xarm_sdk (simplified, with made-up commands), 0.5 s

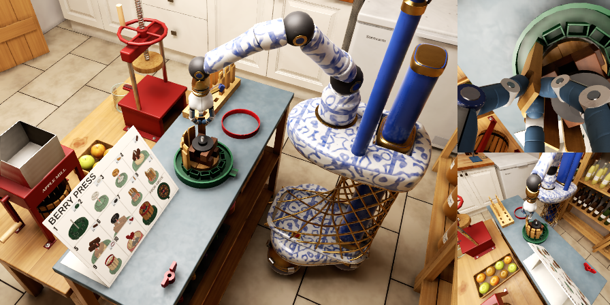R 501 264 180, 7 -8 -99, -55 83 -11, 6, tips 0 -14 147, 9 6 145, -7 5 146. Base. Camera -34 1184 1164, 28 -61 -74, -90 -43 1
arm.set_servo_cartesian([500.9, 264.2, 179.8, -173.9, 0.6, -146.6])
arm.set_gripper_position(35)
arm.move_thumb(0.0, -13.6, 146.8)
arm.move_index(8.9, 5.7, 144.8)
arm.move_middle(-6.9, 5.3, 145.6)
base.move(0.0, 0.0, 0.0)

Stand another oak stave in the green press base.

arm.set_servo_cartesian([501.6, 270.1, 170.9, -173.9, 0.5, -146.6])
arm.set_gripper_position(0)
arm.move_thumb(0.0, -1.6, 140.9)
arm.move_index(9.7, -0.2, 143.8)
arm.move_middle(-5.8, -3.6, 143.0)
base.move(0.0, -0.1, 0.0)
